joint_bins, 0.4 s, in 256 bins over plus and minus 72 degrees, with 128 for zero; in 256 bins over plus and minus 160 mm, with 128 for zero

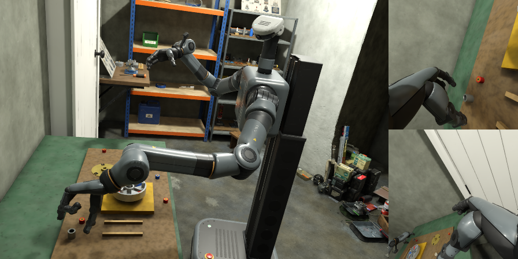R joints 27 54 4 114 -89 63 -119, 509 -102 351, -3 92 -39, 100 1 -5, 96, tips 17 -13 122, 29 106 124, 6 107 125, -18 107 121. L joints 14 63 5 70 58 -45 -36, 601 702 72, 24 45 -86, -96 22 -15, 47, tips 17 -1 123, 27 -85 125, 6 -44 75, -13 -40 67. Torso joints 573. Camera 322 1357 648, -1 -92 -38, -99 -5 13

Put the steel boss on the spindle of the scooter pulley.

128 128 128 128 128 128 128 255 128 128 128 128 128 128 128 128 128 128 128 128 128 127 128 127 130 129 125 62 128 117 128 127 135 128 128 128 128 128 128 128 128
